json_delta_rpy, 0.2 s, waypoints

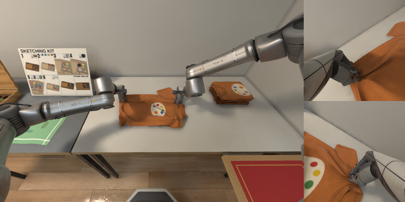R 652 -162 18, 0 11 -99, 100 -3 0, 0, tips 17 41 136, 25 54 136, 6 56 135, -11 52 131. L 665 182 18, 0 -11 -99, -100 1 -1, 0, tips 17 -39 135, 25 -53 135, 7 -55 136, -11 -51 131. Base. Head 0 46. Camera 135 1 560, 69 0 -72, 0 -100 0

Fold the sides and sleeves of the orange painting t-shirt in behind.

{"right": {"position": {"x": -0.4, "y": -0.7, "z": -1.4}, "rotation": {"roll": 0.0, "pitch": 0.2, "yaw": -0.1}, "thumb": {"thumb_x": 2.9, "thumb_y": 21.4, "thumb_z": -7.2}, "index": {"index_x": -3.1, "index_y": -7.1, "index_z": -3.7}, "middle": {"middle_x": -0.3, "middle_y": -5.7, "middle_z": -2.2}, "ring": {"ring_x": 0.0, "ring_y": 0.4, "ring_z": -0.1}}, "left": {"position": {"x": 0.0, "y": 0.3, "z": 0.4}, "rotation": {"roll": 0.0, "pitch": 0.1, "yaw": 0.0}, "thumb": {"thumb_x": 2.4, "thumb_y": -20.5, "thumb_z": -7.1}, "index": {"index_x": -2.9, "index_y": 10.0, "index_z": -3.8}, "middle": {"middle_x": -0.5, "middle_y": 6.0, "middle_z": -2.9}, "ring": {"ring_x": 0.0, "ring_y": -0.4, "ring_z": 0.2}}, "base": {"forward": 0.0, "left": 0.1, "turn_left": 0.0}}
